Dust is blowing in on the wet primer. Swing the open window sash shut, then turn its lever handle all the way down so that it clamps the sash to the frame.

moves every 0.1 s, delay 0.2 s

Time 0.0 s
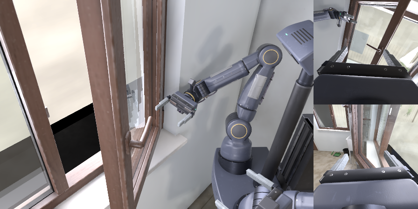C537 R512674465432508427426485566110e617627510 L550646362441514580424526440110e653653348

hold
L499499501
L497497503498499502500
L493494507496498506500
L489490511494497509500e500497505
L485486514492496512500e500494508
L481483519489494515500e500493510
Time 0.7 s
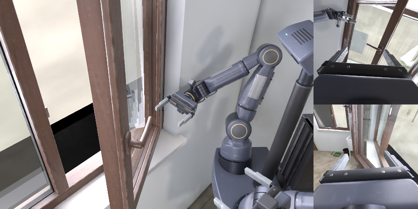C537 R512674465432508427426485566110e617627510 L548645363440514579424520438110e653653349

L478481523487493518500e500493511
R500500501 L476480526485492520500e500493512
L475480529483491521500e499493512
L475481531481490522500e499492513
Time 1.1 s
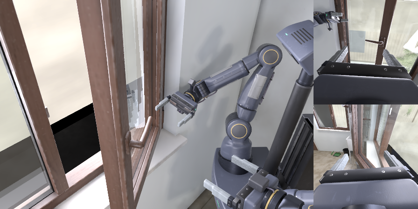C537 R512674465432508427426485566110e617627510 L539637372429511570429489430110e653650354

L476484532480490521500e498491514
L477488533479489521500e497491514
L478491533478488520500e497491514
L480495531477488518500e496491514
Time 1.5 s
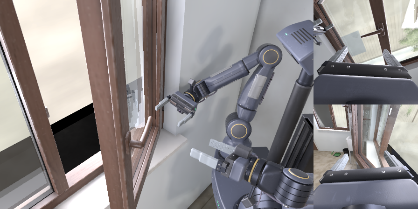C537 R512674465432508427427485566110e618627510 L530630384419505558447453430110e652647358

L483500529476488516500e495491514
L485504526477488515500e495491513
L488507521478488513500e495492511
L491510518478488511500
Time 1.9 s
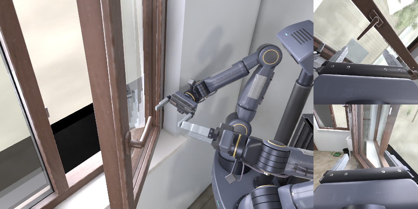C537 R512674465432508427427485566110e618627510 L520628400408498540480416449110e650641366

L494510514480489509500
L496510511481489507500e496494511
L497510508483491505500
L498509506487493504500
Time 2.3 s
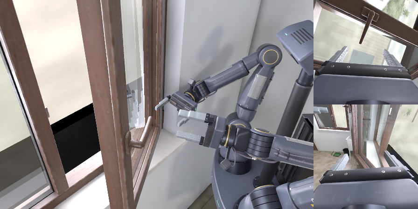C537 R512674465432508427427485566110e618627510 L516632407404494526499404473110e648639369

L499507504490494503500e496497504
L500505502493496502500e498498503
L501503501496498501500e499499501
hold
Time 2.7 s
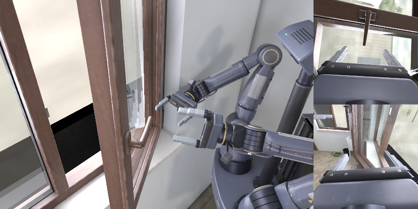C537 R512674465432508427426485566110e618627510 L515636410401492515508400496110e646637373

hold
L486498502501500500460
L472497504501500500460
L462497505500501499460
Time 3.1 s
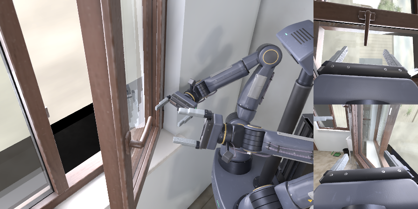C537 R512674465432508427426485566110e618627510 L516637410401491514509400498110e646637372

L461496506
L466496505501500500460
L472497504501500501460
L479498503500500501463
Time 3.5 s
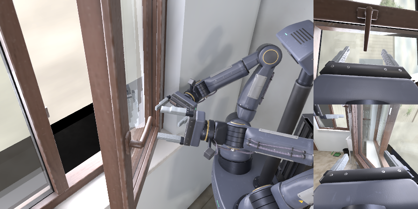C537 R512674465432508427427485566110e618627510 L501635412401492515508400498092e626628366

L486499501
L494498500
hold
hold
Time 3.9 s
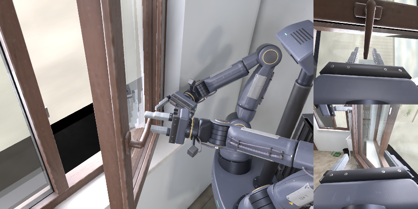C537 R512674465432508427427485566110e618627510 L491635414401491514508400497040e612626361

L501500500500500500460
hold
hold
hold
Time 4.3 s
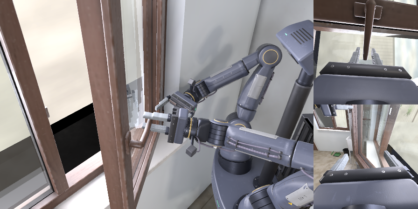C537 R512674465432508427426485566110e618627510 L490634414401491514508400498019e611626361

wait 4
L502499500
hold
hold
L488499503500504500500
L473499507500508500500
L460499511500512500500
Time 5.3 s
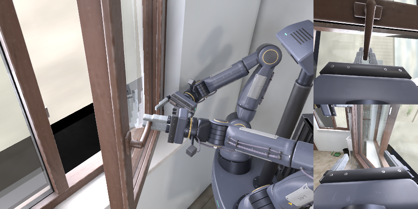C537 R512674465432508427426485566110e617627510 L490634414401491515508400498017e609626360

L456499514501513500500
L457499517501512499500
L459499519501513500500
L462499521501513500500
